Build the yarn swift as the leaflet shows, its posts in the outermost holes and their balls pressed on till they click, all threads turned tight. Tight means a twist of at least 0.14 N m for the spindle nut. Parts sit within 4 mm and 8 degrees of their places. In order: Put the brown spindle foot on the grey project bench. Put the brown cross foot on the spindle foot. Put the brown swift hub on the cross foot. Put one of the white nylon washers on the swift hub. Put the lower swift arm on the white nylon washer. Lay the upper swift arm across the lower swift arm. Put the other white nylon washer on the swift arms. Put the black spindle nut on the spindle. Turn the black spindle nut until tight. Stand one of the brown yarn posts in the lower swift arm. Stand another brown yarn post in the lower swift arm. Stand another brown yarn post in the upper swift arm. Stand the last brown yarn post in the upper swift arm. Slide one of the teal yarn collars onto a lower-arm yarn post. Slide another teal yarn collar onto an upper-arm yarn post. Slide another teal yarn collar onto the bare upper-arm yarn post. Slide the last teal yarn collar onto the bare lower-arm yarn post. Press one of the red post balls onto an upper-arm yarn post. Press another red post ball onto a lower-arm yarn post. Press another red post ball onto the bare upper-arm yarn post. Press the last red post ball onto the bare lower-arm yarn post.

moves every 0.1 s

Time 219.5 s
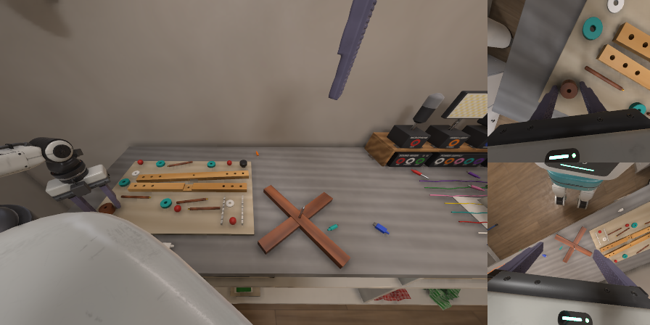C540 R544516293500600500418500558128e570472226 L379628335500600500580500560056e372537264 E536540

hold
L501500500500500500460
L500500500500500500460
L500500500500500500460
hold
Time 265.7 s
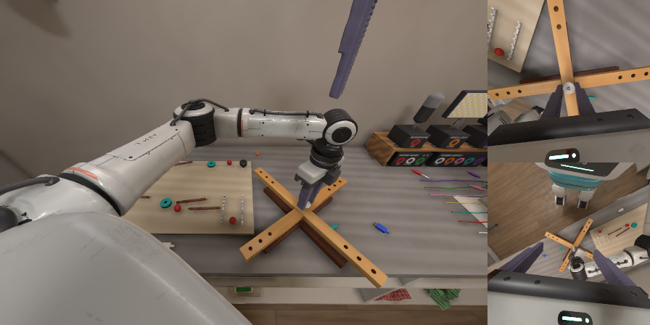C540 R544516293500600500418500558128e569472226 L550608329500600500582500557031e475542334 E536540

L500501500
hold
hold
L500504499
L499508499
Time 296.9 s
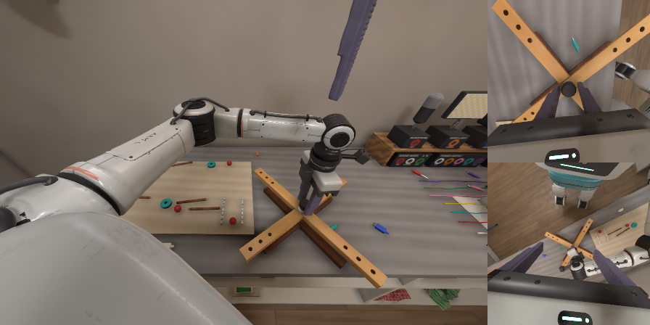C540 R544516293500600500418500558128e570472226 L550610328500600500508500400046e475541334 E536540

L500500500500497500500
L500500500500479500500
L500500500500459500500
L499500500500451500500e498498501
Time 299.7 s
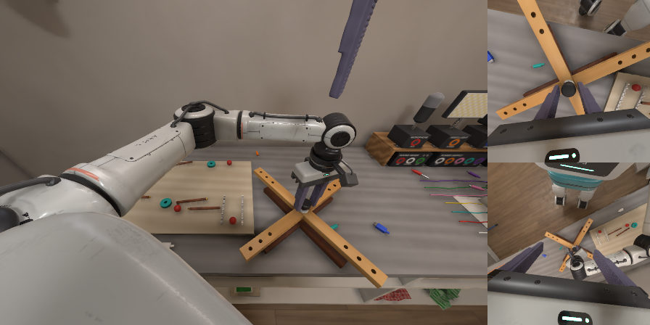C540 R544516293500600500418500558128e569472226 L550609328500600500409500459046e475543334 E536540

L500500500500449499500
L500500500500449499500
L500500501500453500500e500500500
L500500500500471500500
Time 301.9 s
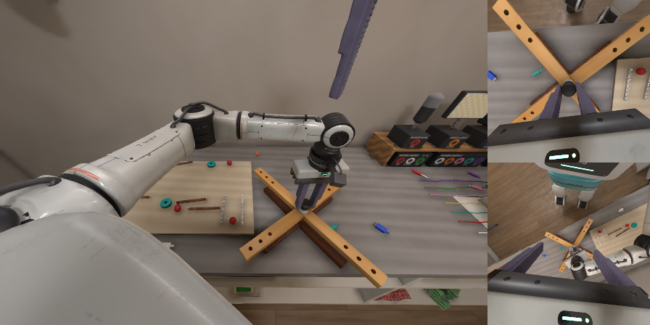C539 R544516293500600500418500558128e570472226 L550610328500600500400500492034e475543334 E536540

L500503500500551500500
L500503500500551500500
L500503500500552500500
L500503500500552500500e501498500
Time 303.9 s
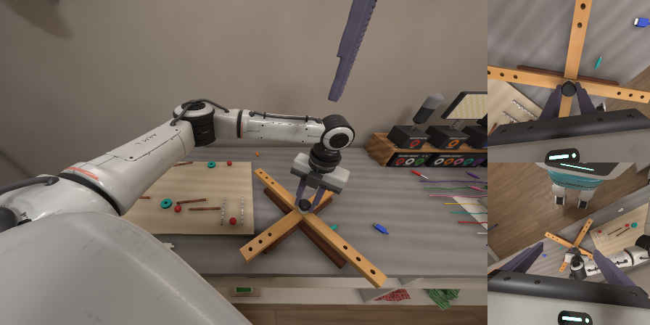C539 R544517293500600500418500558128e570472226 L550611328500600500574500433034e475542334 E536540

L500503500500552500500e501499500
L500503500500551500500
L500503500500548500500
L500502500500530500500
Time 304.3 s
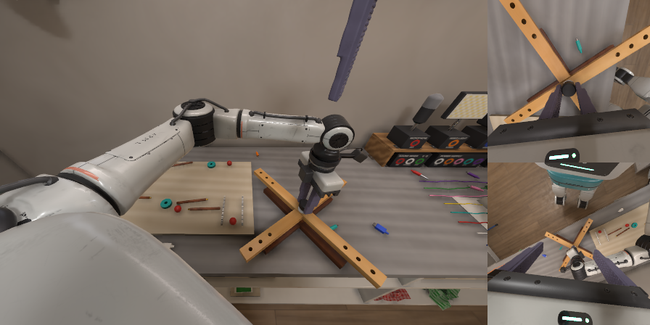C539 R544516293500600500418500558128e570472226 L550611328500600500512500401034e475541334 E536540

L500502500500511500500
hold
hold
L500501500
L500500500500500500512
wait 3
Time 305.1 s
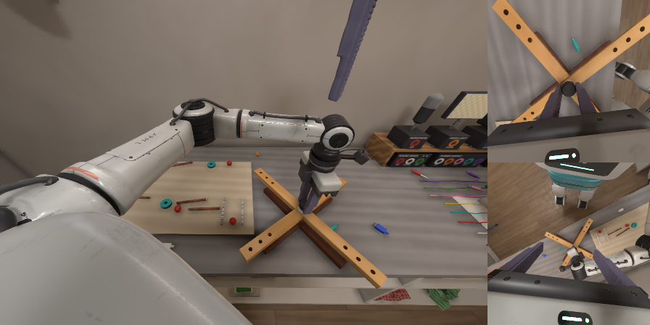C540 R544516293500600500418500558128e570472226 L550610328500600500508500400034e475541334 E536540

hold
hold
L500500500500497500500
L500500500500480500500
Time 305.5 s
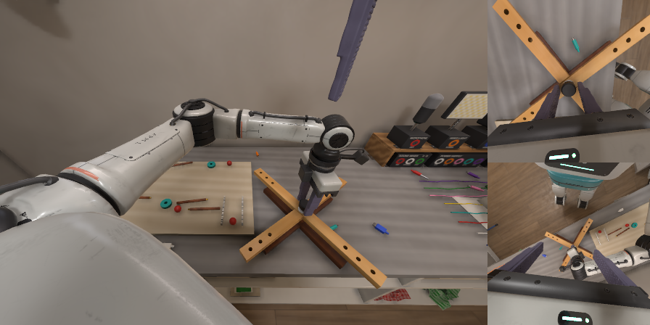C540 R544516293500600500418500558128e570472226 L550610328500600500510500400046e475541334 E536540

L500500500500461500500e502497500
L500500500500453500500
L500500500500452500500
L500500499500451500500
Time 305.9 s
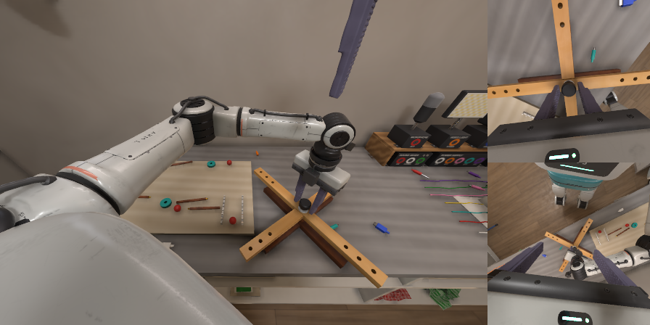C540 R544516293500600500418500558128e569472226 L550610328500600500568500427046e475540334 E536540

L500500500500451500500e500499500
L500500500500452500500
L500500500500452500500
L500501500500452500500
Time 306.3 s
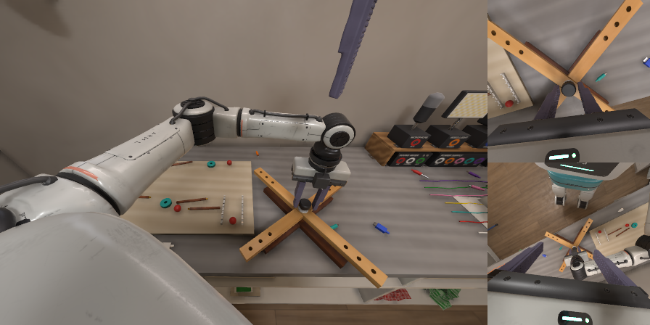C540 R544516293500600500418500558128e569472226 L550610328500600500599500483046e475541334 E536540

L500500500500451500500e501498500
L500500500500451500500
L500500500500452500500
L500500500500452500500
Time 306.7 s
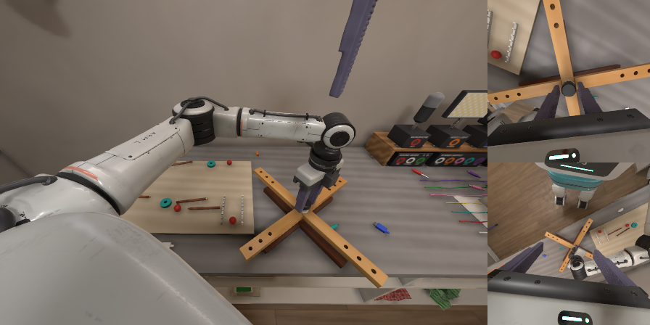C540 R544515293500600500418500558128e569472226 L550610328500600500579500561046e475541334 E536540

L500500500500452500500
L500500500500452500500e500499500
L500500500500451500500
L500500500500451500500
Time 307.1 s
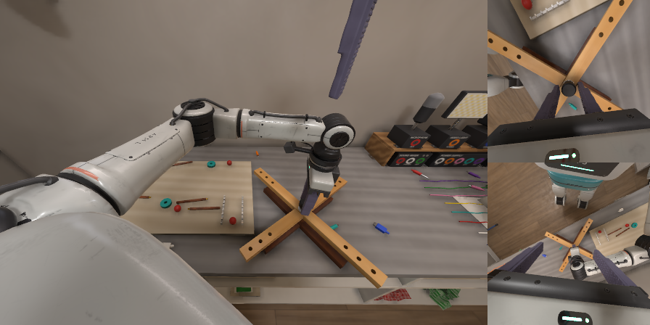C540 R544516292500600500418500558128e570472226 L550610328500600500517500599046e475541334 E536540

L500500500500455500500
L500500500500472500500
hold
Le501497500
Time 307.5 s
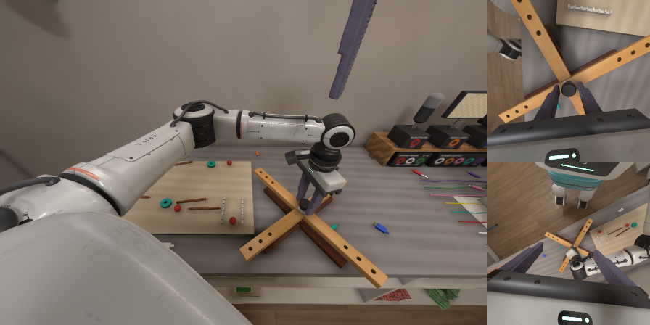C540 R544516293500600500418500558128e570472226 L550610328500600500474500596046e475542334 E536540

L500500500500500500460
L500500500500500500460
L500500500500500500460
hold
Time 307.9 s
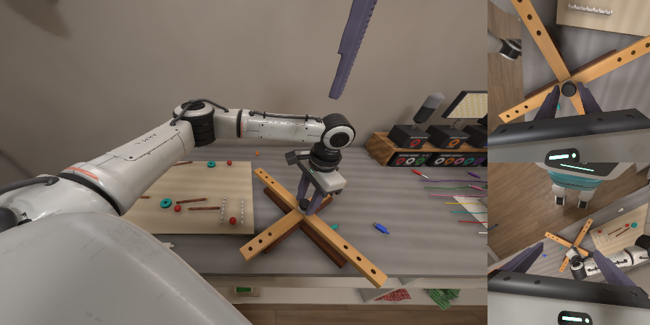C540 R544516293500600500418500558128e570472226 L550610328500600500473500596045e475542334 E536540

L500500500500500500460
L500500500500500500490
L500500500500500500490
L500501500500500500490
L500503500500504500500
L500503500500521500500
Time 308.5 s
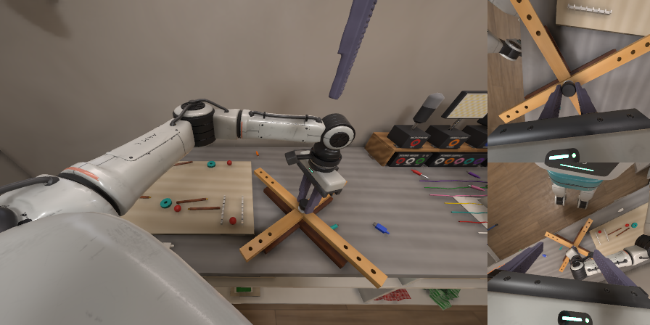C539 R544516293500600500418500558128e570472226 L550610328500600500476500597034e475542334 E536540

L500503500500539500500
L500503500500548500500
L500503500500549500500e501499500
L500503500500549500500
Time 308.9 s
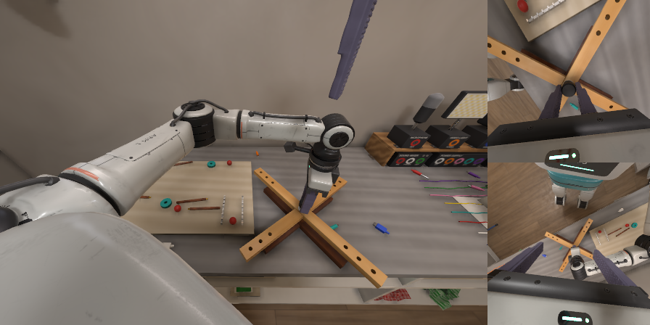C539 R544516293500600500418500558128e570472226 L550610328500600500539500592034e475542334 E536540

L500503500500550500500
L500503500500550500500e501499500
L500503499500549500500
L500503499500549500500
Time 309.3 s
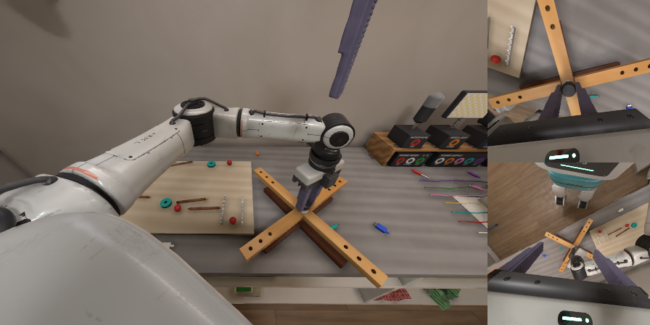C539 R544516293500600500418500558128e570472226 L550610329500600500587500549034e475541334 E536540

L500503500500550500500
L500503500500550500500e501497500
L500503500500550500500
L500503499500550500500
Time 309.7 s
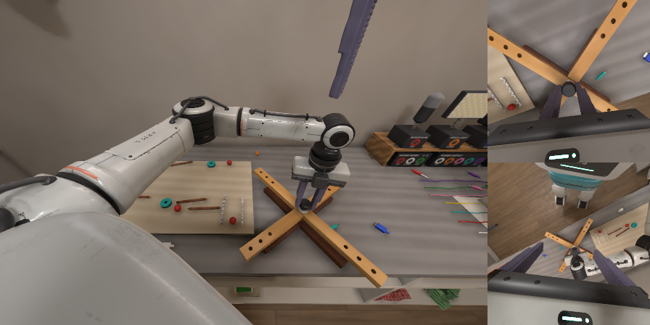C539 R544516293500600500418500558128e570472226 L550610329500600500595500468034e475540334 E536540

L500503499500546500500
L500503499500529500500
L500503500500511500500
L500502499500504500500
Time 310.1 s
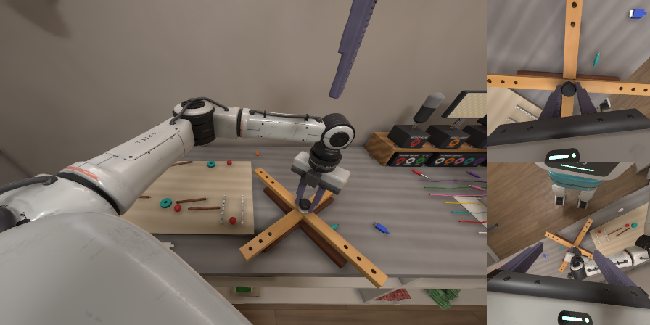C539 R544516293500600500418500558128e570472226 L550610328500600500573500432035e475541334 E536540

hold
L500502499500502500513
hold
hold
hold
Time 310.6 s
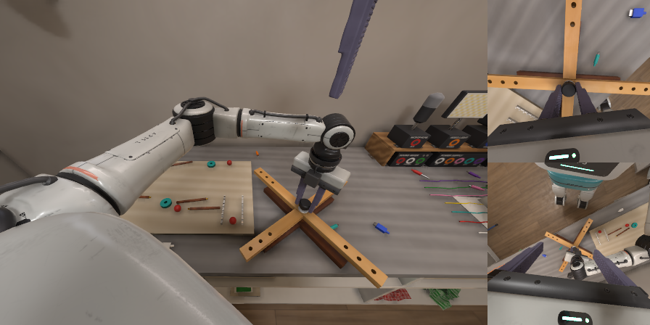C540 R544516293500600500418500558128e570472226 L550610328500600500573500431038e475541334 E536540

L500502500
hold
L500498500
L500488500
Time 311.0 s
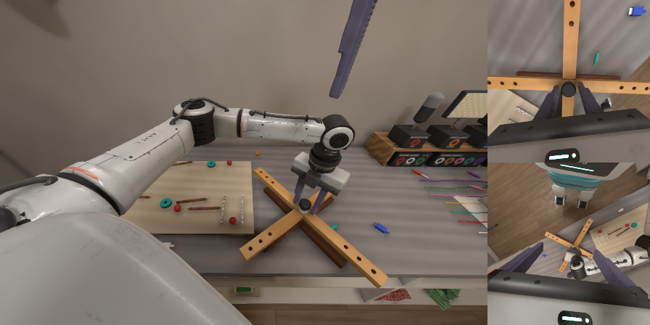C540 R544516293500600500418500558128e569472226 L550610328500600500572500430048e475541334 E536540

L499476500
L493474501500495498500
L488480501500489497500e479490506
L482491503499485496500e474495507
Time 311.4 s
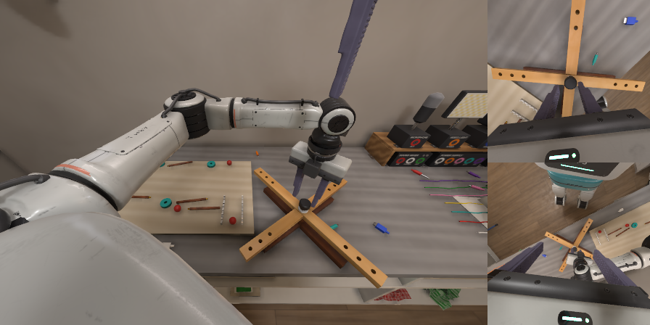C540 R544516293500600500418500558128e570472226 L547601329503600501577498436048e470536335 E536540

L479500503499483495500e467502508
L478505503499482494500e464506507
L478505502498482494476e464505505
L478505502497482494500e466505502
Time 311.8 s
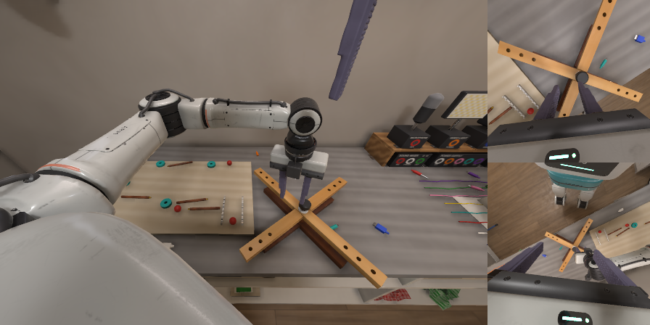C540 R544516293500600500418500558128e570472226 L538602330512599501591490459048e455538338 E536540

L479504503497483494500
L478505503497483494500
L478505503497482495500
L478505503496482495500
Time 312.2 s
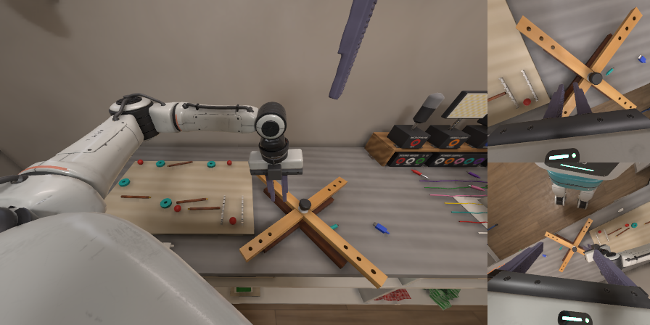C540 R544516293500600500418500558128e570472226 L529603331520598501596481482024e439540338 E536540

L478505502496483494500
L478505502496483494500
L478504503495483494500
L478504503494483494500
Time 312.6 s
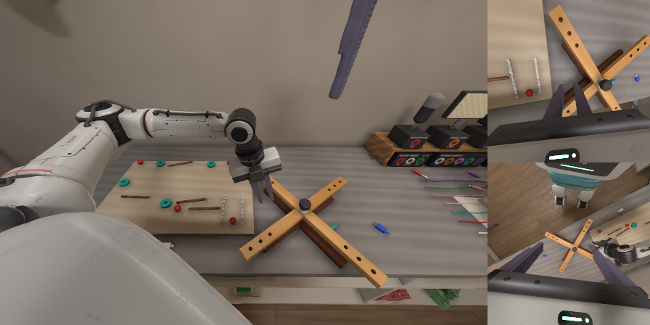C540 R544516293500600500418500558128e570472226 L518606332530595502594470514024e423543333 E536540

L478505503494483494500
L478505503494483494500
L478504503494484494500
L478504502493484494500
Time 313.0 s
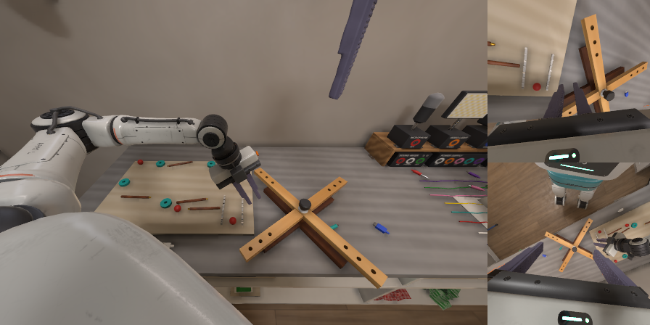C540 R544516293500600500418500558128e570472226 L508608333539592502584464540024e407543326 E536540

L478504502493484494500
L478504503492484494500
L478504503492484494500
L478505503492484494500
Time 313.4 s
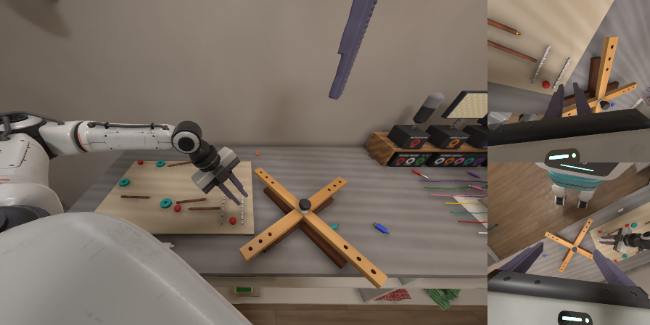C540 R544516293500600500418500558128e570472226 L499609335547588502567463564024e394541315 E536540

L478505502491484494500
L478504502491485494500
L478504503490485494500
L478504503490485494500
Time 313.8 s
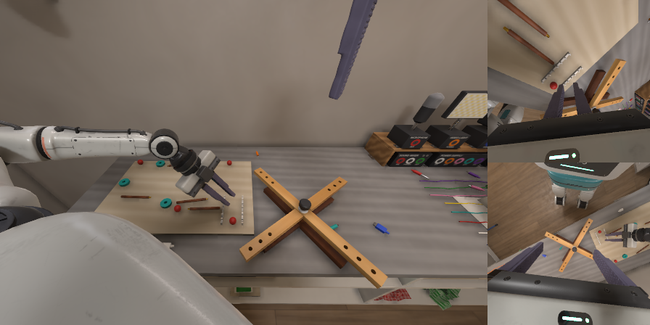C540 R544516293500600500418500558128e570472226 L489611336555584502546468583024e385537304 E536540

L478504503490485494500e485495477
L478504503490486494500
L478503503489486494500
L477504502489486494500
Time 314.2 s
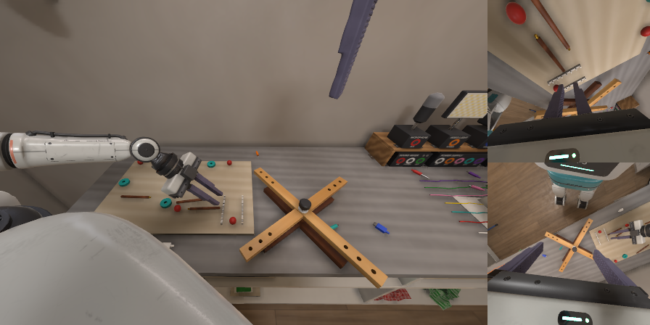C540 R544516293500600500418500558128e570472226 L479613337562578502523479595024e380534294 E536540

L478504502489486494500
L479504502489487494500
L480503503489488494500
L484502502491491495500
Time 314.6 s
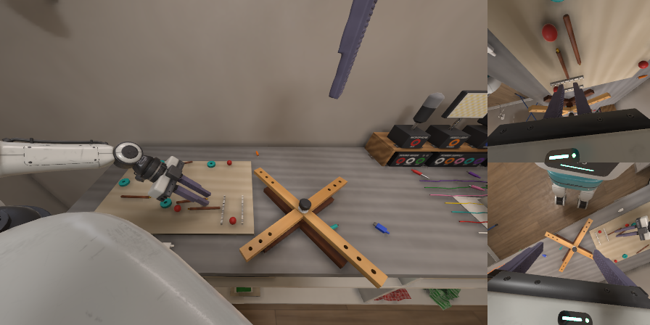C540 R544516293500600500418500558128e570472226 L470614338568573503504492600024e377533287 E536540

L489502502494494497500
L496503501497497499500
L502503500
L503503499
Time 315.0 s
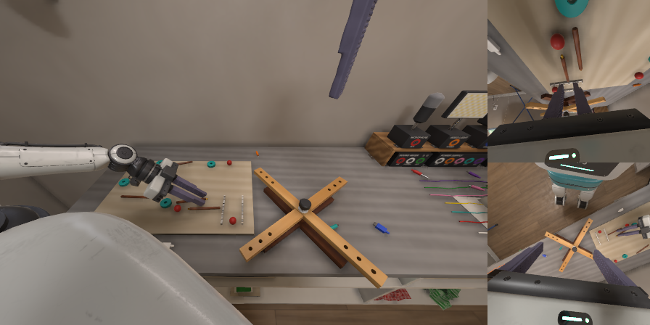C540 R544516293500600500418500558128e570472226 L467615338571571503496500600024e376533285 E536540

hold
L501500500
hold
hold
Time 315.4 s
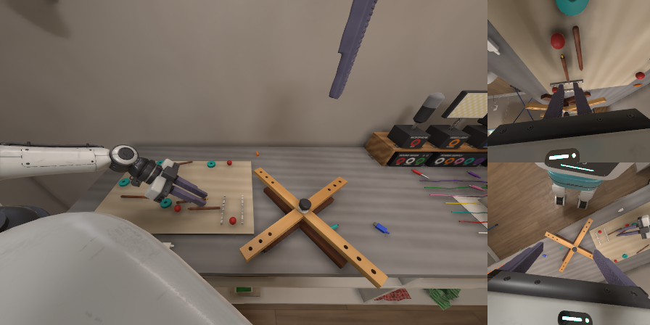C540 R544516293500600500418500558128e569472226 L468616338571571503496500600024e376533286 E536540

hold
L501508499499500500500
L501517499
L501520499
